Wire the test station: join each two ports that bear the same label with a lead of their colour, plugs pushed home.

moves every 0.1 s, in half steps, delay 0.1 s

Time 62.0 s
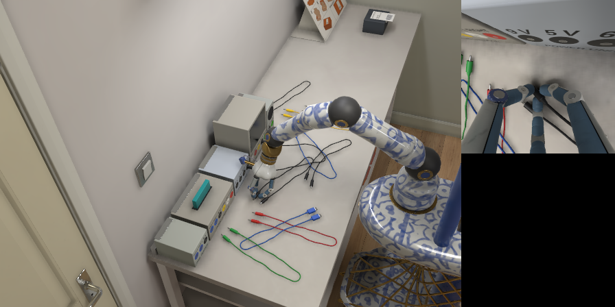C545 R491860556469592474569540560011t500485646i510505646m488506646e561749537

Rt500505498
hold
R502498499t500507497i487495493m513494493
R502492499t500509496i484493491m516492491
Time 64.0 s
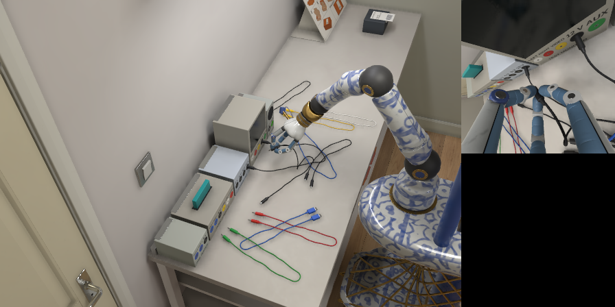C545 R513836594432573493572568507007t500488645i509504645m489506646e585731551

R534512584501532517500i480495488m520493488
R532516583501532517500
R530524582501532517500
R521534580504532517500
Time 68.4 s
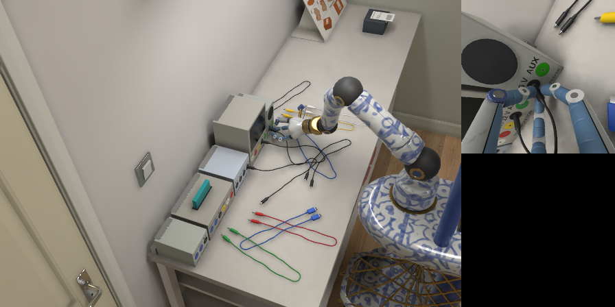C545 R515853635419541543536591481012t500488642i512507645m487510646e569755569

R519506492516494531500t500500501m499500500
R519506492515494530500t500499502i503502501m498500501e485558529
R512502495508496519500t500496502m498500501e487540516
Rt500495502i503502501m497500501e494516505
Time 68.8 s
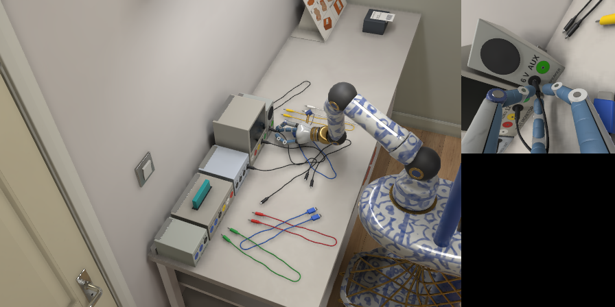C545 R519854633412519542517598492017t500486644i515508645m485510646e567765576

Rt500495502
R502500499
R502500499t500500501i499499500m502499500
R500504494500498500500t500504501i497498501m504498501e493508495
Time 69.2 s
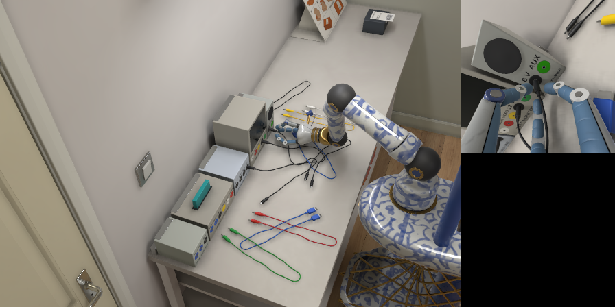C545 R519853633411517542516598493023t500481646i517510646m483510646e566767576

R498510491m504498500e487512490
Rt500505500i496498500m504498500e489510493
R500502497t500505500i495497500m505497500
Rt500505500i495497500
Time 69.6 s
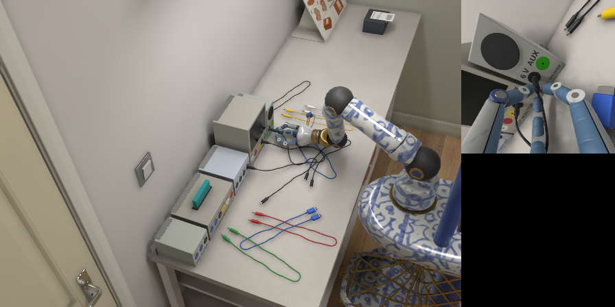C545 R518854632411517541516598493014t500486647i514508647m487507647e565769575

R500498500t500502500i497499500m502499500
R501492504t500505498i494497497m506496497
R503486510t500510495i488493493m512493493e496496493
R498490510t500507497i492495496m508495496
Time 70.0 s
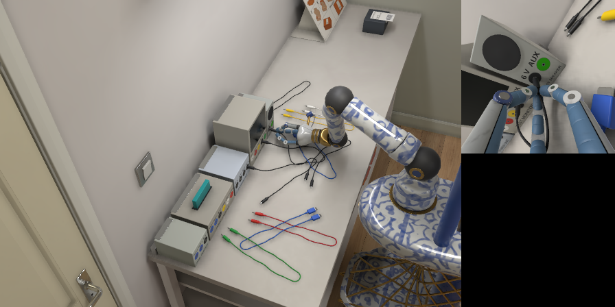C545 R519854633411517542516598493003t500491646i509505646m492505646e565768575

R490496506t500506497i491495495m508496495
R485498507t500507497m509495495
R481498508t500508496i489494494m510494494
R478500508t500509495i487492492m513493492
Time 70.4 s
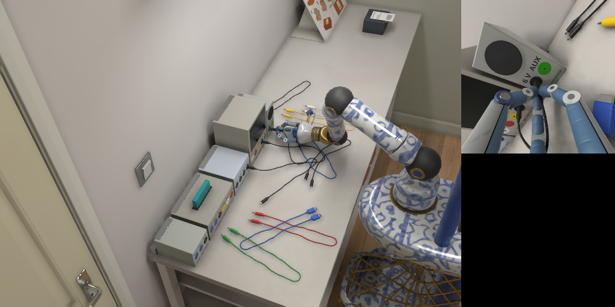C545 R519852634411517542516598493001t500492645i508505645m493504645e564768574

R475502508t500510494i486491491m514492491
R472502508t500511494i485491491m515491491
R474500509t500513493i482490489m517490489
R478498508m518490488
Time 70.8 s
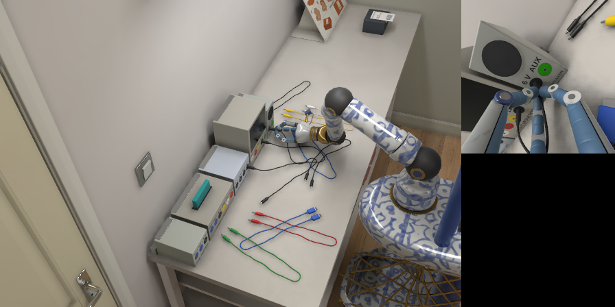C545 R517853634411518542516598492001t500493645i508506645m493504645e564769574

Ri482488488
Rm518489488
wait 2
R488500505i483489489
R496498501t500506496i489492493m512493493
R497498503t500495500i500499499m500500499
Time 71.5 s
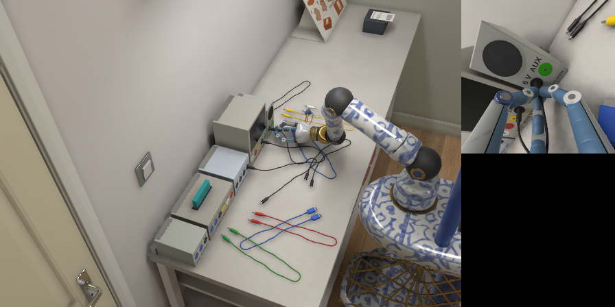C545 R517853634411518542516598492001t500493645i508506645m492504645e564768574

R497498503500500500500t500488502i508504502m491505502
R500498500495500488500t500486502i510505502m490506501
R505496496489500478500t500490502i510505502m490506502
R510486494488500474500t500497501i504502501m495503501
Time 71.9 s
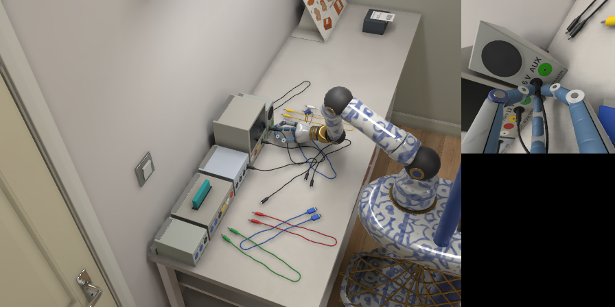C545 R517852634411521541519598491017t500483646i514508646m486508646e564766573

R512478495488500471500m499501500
R510474494487500472500
R509474495487500472500
R509474495487500472500
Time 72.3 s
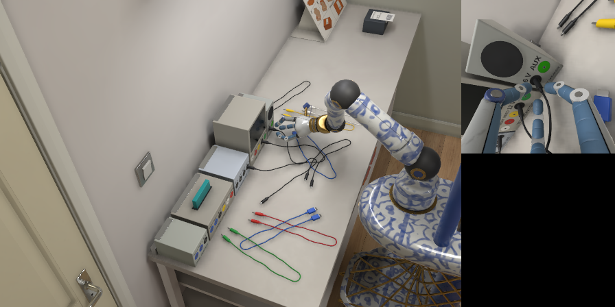C545 R520849633418542538538591482025t500480647i518510647m482510647e568754565

R509472495488500471500
R507472496488500471500
R507474496488500474500
R504482499491500484500
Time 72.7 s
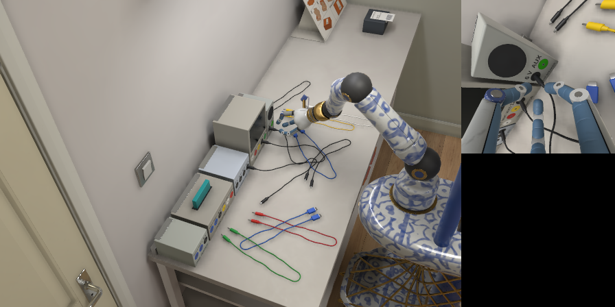C545 R522844632429562533556579474025t500480647i518510647m482510646e574743559

hold
hold
hold
R511484482500496497500t500502499i498499499m502499500
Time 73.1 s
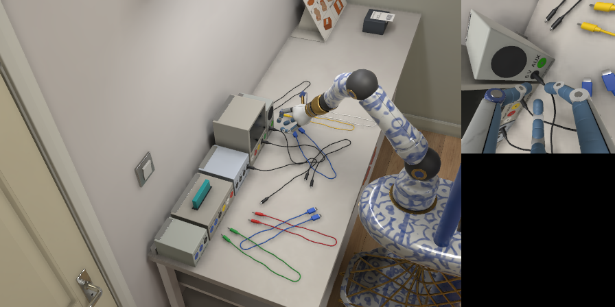C545 R523842632433568531561573471025t500480647i518510647m482510646e577740558

R520470465499492496500t500505498i495497498m504498498
R511472448498482494500t500501500i499499500m501499500
R495484436497472490500
R483494431495466485500
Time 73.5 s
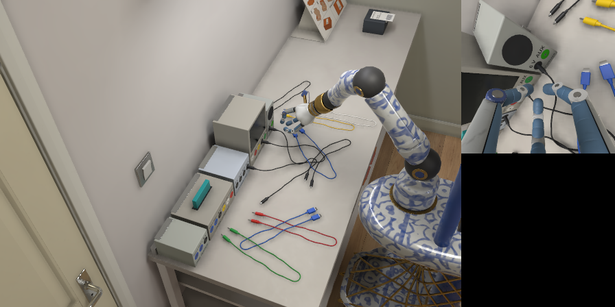C545 R525838625433570526565571475019t500483646i515509646m485509645e582735554

R479498429495466485500
R479498429497466484500
R479498429498466486500
R479500429498466486500
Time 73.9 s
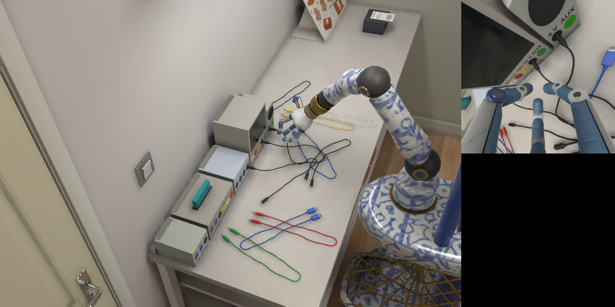C545 R521837609437577508577563491021t500481647i516509647m484509646e584732550

R477500430498466486500
R477498430501466486500
R477498430501466486500
R476500429501468486500
